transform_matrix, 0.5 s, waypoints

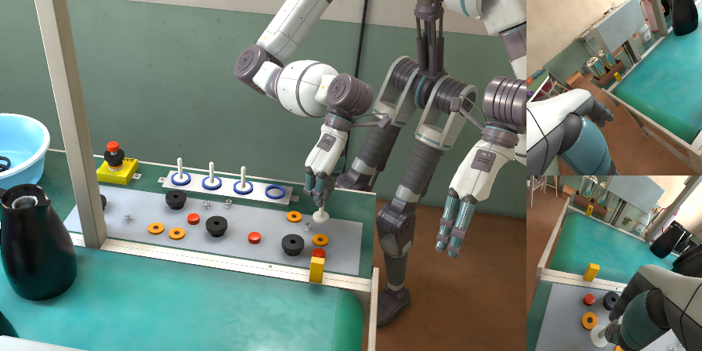R 528 180 107, 0 1 -100, 98 20 0, 0, tips 21 45 153, 24 73 155, 9 54 86. L 516 522 251, 0 0 -100, -94 -34 0, 119, tips 21 14 152, 30 -130 154, 6 -130 154. Base. Camera 1368 933 992, -53 -61 -59, -77 64 3
right matrix: -0.197 0.980 -0.002 0.528 0.980 0.197 0.014 0.180 0.014 0.001 -1.000 0.107; gripper: 0.000; thumb: 0.021 0.045 0.153; index: 0.024 0.073 0.155; middle: 0.009 0.054 0.086
left matrix: 0.339 -0.941 -0.004 0.516 -0.941 -0.339 -0.001 0.522 -0.001 0.004 -1.000 0.251; gripper: 0.119; thumb: 0.021 0.014 0.152; index: 0.030 -0.130 0.154; middle: 0.006 -0.130 0.154
base: 0.000 0.000 0.000

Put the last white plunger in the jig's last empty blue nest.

right matrix: -0.201 0.980 -0.001 0.532 0.980 0.201 0.009 0.060 0.009 0.000 -1.000 0.107; thumb: 0.022 0.050 0.151; index: 0.024 0.067 0.153; middle: 0.009 0.054 0.084
left matrix: 0.339 -0.941 -0.005 0.517 -0.941 -0.339 0.001 0.522 -0.002 0.004 -1.000 0.250
